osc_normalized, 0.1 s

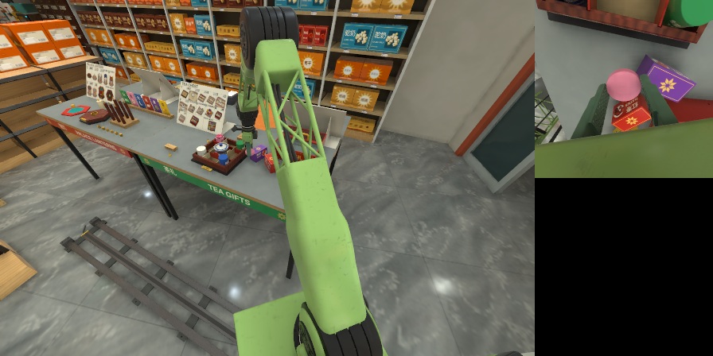R 909 16 95, -1 0 -100, 93 -36 0, 51. Base. Head -16 43. Camera 19 172 745, 70 -20 -69, -28 -96 0

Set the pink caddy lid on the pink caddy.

[0.122, 0.070, 0.004, 0.000, 0.000, 0.000, 0.13, 0.000, 0.000, 0.000, 0.000, 0.000]
